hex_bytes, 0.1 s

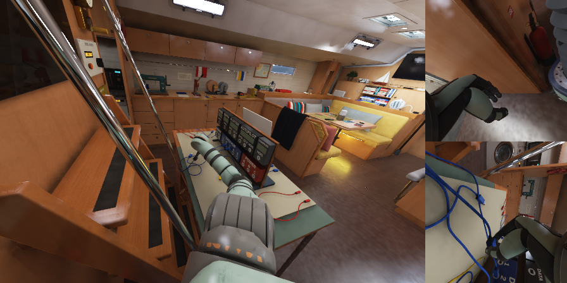R 12 490 747, 56 74 38, -57 1 82, 4, tips 13 28 104, 13 51 106, 5 38 53. L -168 896 -400, 0 100 1, 91 0 -42, 22, tips 12 -22 104, 18 -57 105, 4 -57 105. Base. Head -75 27. Camera 1405, 5 49 87, 99 -11 0

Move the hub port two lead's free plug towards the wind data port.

8088DE81C746804728FFF80280D7FA8087F37FA800800800800800800800800800B76800800800800800800800800800800800800800800
